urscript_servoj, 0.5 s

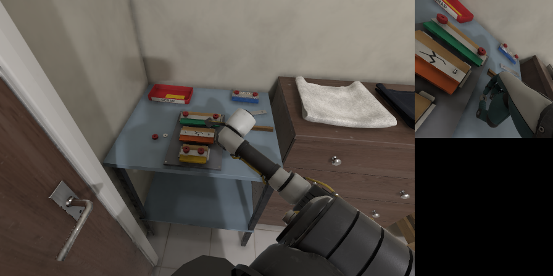R joints 2 42 103 13 -78 55, 437 -500 15, 0 0 -100, 70 -71 0, 6, tips 17 31 107, 18 61 108, 6 43 68, -10 41 60, -21 40 55. Torso joints 358. Base. Head -39 44. Camera 69 -57 611, 53 -45 -72, -63 -77 2
servoj([0.0316, 0.7359, 1.7924, 0.2206, -1.3548, 0.9592])
rq_move(238)
set_thumb([0.017, 0.031, 0.107])
set_index([0.018, 0.061, 0.108])
set_middle([0.006, 0.043, 0.068])
set_ring([-0.010, 0.041, 0.060])
set_little([-0.021, 0.040, 0.055])
set_torso([0.358])
set_base([0.000, 0.000, 0.0000])
set_head([-0.6882, 0.7714])

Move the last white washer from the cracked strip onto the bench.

servoj([0.0314, 0.7007, 1.7518, 0.1882, -1.3156, 0.9440])
rq_move(227)
set_thumb([0.017, 0.027, 0.108])
set_index([0.017, 0.064, 0.108])
set_middle([0.006, 0.043, 0.069])
set_ring([-0.010, 0.042, 0.060])
set_base([0.000, 0.000, -0.0003])
set_head([-0.6862, 0.7719])
